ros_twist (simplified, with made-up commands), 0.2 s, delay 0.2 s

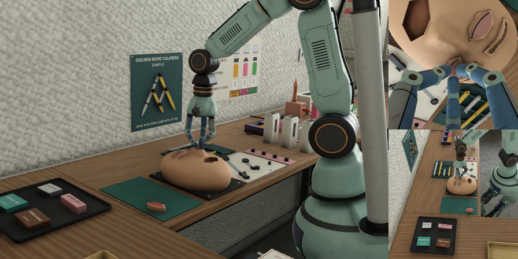R 336 -94 105, 1 3 -100, 83 -56 0, 9, tips 0 -12 147, 11 6 147, -10 6 147. Camera 178 1095 466, 14 -96 -26, -99 -16 3

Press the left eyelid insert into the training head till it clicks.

twist: {linear: {x: 0.000, y: 0.004, z: -0.040}, angular: {x: 0.00, y: 0.00, z: 0.00}}
gripper: {position: 0.000}
thumb: {thumb_x: 0.000, thumb_y: 0.008, thumb_z: 0.000}
index: {index_x: -0.007, index_y: -0.004, index_z: 0.000}
middle: {middle_x: 0.007, middle_y: -0.004, middle_z: 0.000}
